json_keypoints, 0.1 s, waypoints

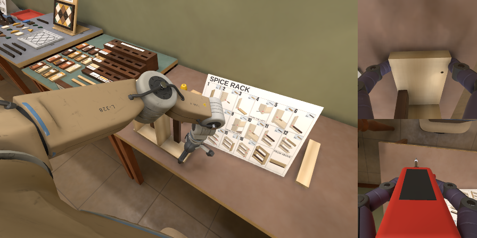R 330 -258 351, 0 0 -100, -1 100 0, 34, tips 0 -27 145, 0 24 146. L 439 215 17, 2 25 -97, -100 7 0, 72, tips 0 47 146, 0 -42 146. Base. Camera 86 39 675, 57 35 -74, 52 -86 0
{"right": {"points": [330.3, -257.8, 471.4, 330.0, -285.1, 351.4, 329.6, -230.7, 351.4], "thumb": [0.0, -27.1, 144.7], "index": [0.0, 23.9, 145.7]}, "left": {"points": [436.3, 185.2, 133.0, 392.9, 218.1, 16.5, 485.0, 211.3, 16.9], "thumb": [0.0, 47.4, 145.5], "index": [0.0, -41.6, 146.2]}, "base": [0.0, 0.0, 0.000]}

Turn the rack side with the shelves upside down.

{"right": {"points": [329.5, -256.7, 472.3, 329.0, -277.5, 352.5, 329.1, -237.5, 352.2], "thumb": [0.0, 12.1, 125.6], "index": [0.0, -28.0, 107.7]}, "left": {"points": [435.6, 172.9, 151.5, 399.7, 204.9, 34.9, 477.2, 199.6, 35.5], "thumb": [0.0, 1.6, 131.9], "index": [0.0, 19.0, 117.3]}, "base": [-0.4, -0.4, -0.001]}
